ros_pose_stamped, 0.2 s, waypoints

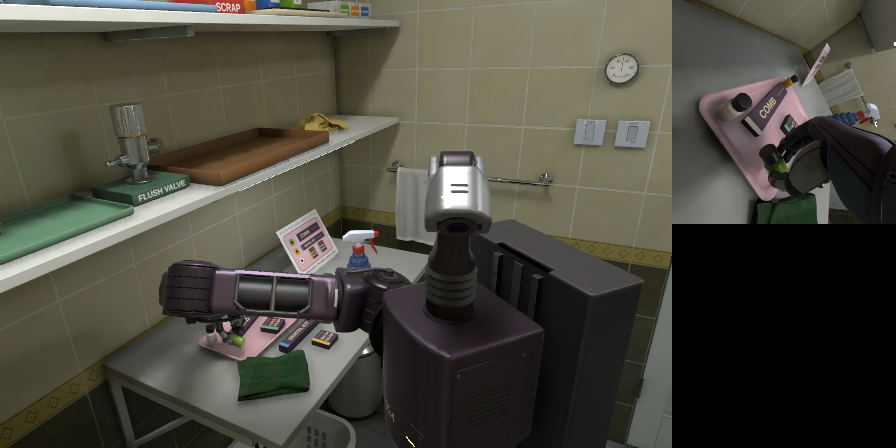R 296 -530 911, -20 16 -97, -66 -75 1, 18, tips 12 24 104, 20 56 105, 5 54 105, -8 33 50, -18 33 45. Base. Camera 368 444 1564, -32 -87 -37, -93 36 -4
pose: {position: {x: 0.2961, y: -0.5297, z: 0.9106}, orientation: {x: -0.927, y: 0.353, z: 0.121, w: 0.041}}
gripper: {position: 0.0183}
thumb: {thumb_x: 0.0125, thumb_y: 0.0240, thumb_z: 0.1038}
index: {index_x: 0.0198, index_y: 0.0557, index_z: 0.1049}
middle: {middle_x: 0.0055, middle_y: 0.0541, middle_z: 0.1049}
ring: {ring_x: -0.0082, ring_y: 0.0335, ring_z: 0.0500}
little: {little_x: -0.0177, little_y: 0.0332, little_z: 0.0452}
base: {forward: 0.0000, left: 0.0000, turn_left: 0.000}

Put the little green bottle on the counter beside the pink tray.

pose: {position: {x: 0.3044, y: -0.5266, z: 0.9124}, orientation: {x: -0.903, y: 0.425, z: 0.045, w: -0.037}}
gripper: {position: 0.0037}
thumb: {thumb_x: 0.0134, thumb_y: 0.0342, thumb_z: 0.1009}
index: {index_x: 0.0189, index_y: 0.0491, index_z: 0.1031}
middle: {middle_x: 0.0053, middle_y: 0.0495, middle_z: 0.1034}
ring: {ring_x: -0.0082, ring_y: 0.0335, ring_z: 0.0486}
little: {little_x: -0.0177, little_y: 0.0332, little_z: 0.0437}
base: {forward: -0.0001, left: 0.0001, turn_left: 0.000}
